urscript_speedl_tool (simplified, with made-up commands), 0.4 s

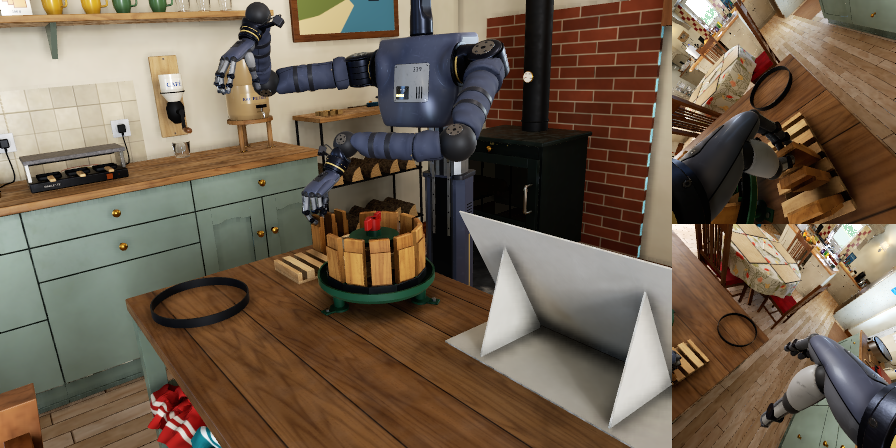R -272 66 1549, 0 100 0, -64 0 -77, 96, tips 15 -12 123, 21 106 124, 4 106 125, -13 107 122, -28 104 102. L -84 430 1418, 0 100 0, 83 0 56, 8, tips 15 -35 125, 24 -58 125, 6 -58 125, -10 -40 65, -21 -39 59. Base. Camera 560, -2 30 95, 100 7 0

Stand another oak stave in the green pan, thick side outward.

right: speedl(in_tool([0.000, 0.000, 0.000, 0.00, 0.00, 0.00]), a=5)
right: rq_move(0)
right: set_thumb([0.000, 0.000, 0.000])
right: set_index([0.000, 0.000, 0.000])
right: set_middle([0.000, 0.000, 0.000])
right: set_ring([0.000, 0.000, 0.000])
right: set_little([0.000, 0.000, 0.000])
left: speedl(in_tool([-0.014, -0.007, -0.073, 0.00, 0.00, 0.03]), a=5)
left: rq_move(255)
left: set_thumb([0.000, -0.011, -0.006])
left: set_index([-0.003, 0.008, -0.004])
left: set_middle([-0.001, 0.006, -0.002])
left: set_ring([0.000, 0.000, -0.007])
left: set_little([0.002, 0.000, -0.008])
set_base([0.000, 0.000, 0.000])
